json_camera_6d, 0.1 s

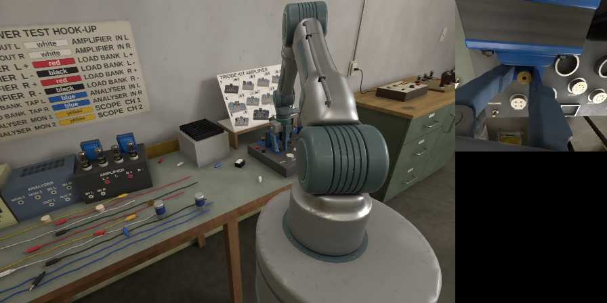R 270 -19 1100, 13 85 51, 93 -28 23, 32. Base. Camera 589, -7 -87 -49
{"arm": {"position": [0.270, -0.019, 1.100], "rotation": [-0.340, -0.444, 0.829, 0.931, -0.284, 0.229], "gripper": 0.032}, "base": [0.000, 0.000, 0.000]}

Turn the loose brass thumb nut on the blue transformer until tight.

{"arm": {"position": [0.269, -0.021, 1.103], "rotation": [-0.577, -0.368, 0.729, 0.807, -0.391, 0.442], "gripper": 0.032}, "base": [0.000, 0.000, 0.000]}
